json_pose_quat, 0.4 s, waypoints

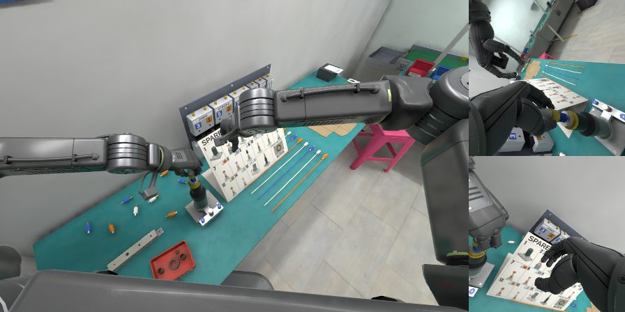R 462 43 326, 0 0 -100, 86 50 0, 28, tips 12 19 104, 20 59 105, 6 60 105, -8 34 56, -18 33 50. L 397 157 259, 19 7 -98, -50 87 -4, 13, tips 10 -25 104, 20 -50 105, 5 -50 105, -9 -36 47, -18 -35 43. Base. Head 4 52. Camera 129 8 701, 61 5 -79, 8 -100 0
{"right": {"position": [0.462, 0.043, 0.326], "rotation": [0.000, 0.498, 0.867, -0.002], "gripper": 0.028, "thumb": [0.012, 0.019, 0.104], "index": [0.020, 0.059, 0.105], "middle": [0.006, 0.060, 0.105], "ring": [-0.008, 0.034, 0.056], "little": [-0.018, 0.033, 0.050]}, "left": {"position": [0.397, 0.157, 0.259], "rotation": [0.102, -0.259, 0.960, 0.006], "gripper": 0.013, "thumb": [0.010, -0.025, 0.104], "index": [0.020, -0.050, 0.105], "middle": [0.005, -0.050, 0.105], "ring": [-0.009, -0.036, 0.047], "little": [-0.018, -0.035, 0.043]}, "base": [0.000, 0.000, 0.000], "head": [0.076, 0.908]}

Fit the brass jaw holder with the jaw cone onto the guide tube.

{"right": {"position": [0.462, 0.043, 0.327], "gripper": 0.027, "thumb": [0.012, 0.020, 0.104], "ring": [-0.009, 0.034, 0.055]}, "left": {"position": [0.397, 0.155, 0.259], "rotation": [0.103, -0.259, 0.960, 0.007], "gripper": 0.017, "thumb": [0.011, -0.022, 0.105], "index": [0.021, -0.052, 0.106], "middle": [0.006, -0.053, 0.105], "ring": [-0.009, -0.035, 0.047], "little": [-0.018, -0.034, 0.044]}}
